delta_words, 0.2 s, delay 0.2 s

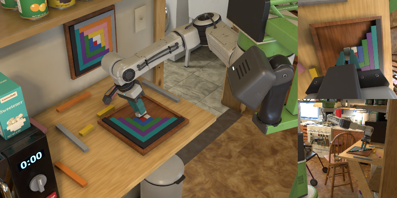R -35 880 1114, 36 93 9, 70 -21 -68, 18. Base. Camera 1921, 0 60 80, 100 0 0

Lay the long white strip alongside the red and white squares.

R right 1 down 9 near 7 tipaway 0 close 18 B500500500
